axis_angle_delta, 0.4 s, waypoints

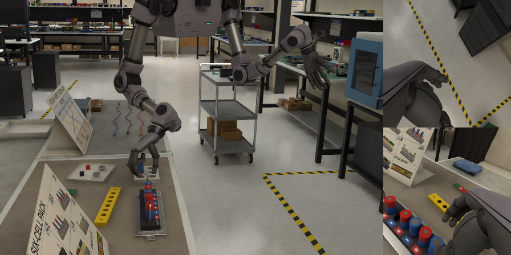R 315 -469 114, 34 -12 -93, -30 -95 1, 42, tips 15 18 124, 23 75 125, 5 75 125, -11 41 62, -27 38 57. L 526 349 388, 81 -4 -58, 45 -61 66, 96, tips 15 12 123, 26 -105 124, 5 -106 125, -16 -106 122, -40 -102 103. Base. Camera 1371 -1272 672, -69 67 -29, 69 72 2

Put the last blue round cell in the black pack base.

right position: -13.0 8.0 -0.1; rotation: 0.04 -0.11 0.99 7.9; gripper: 4.3; thumb: 0.0 0.0 0.0; index: 0.0 0.0 0.0; middle: 0.0 0.1 0.0; ring: 0.0 -0.1 0.3; little: 0.0 0.0 0.1
left position: 0.0 0.0 0.0; rotation: 0.69 -0.42 0.59 0.1; thumb: 0.0 0.0 0.0
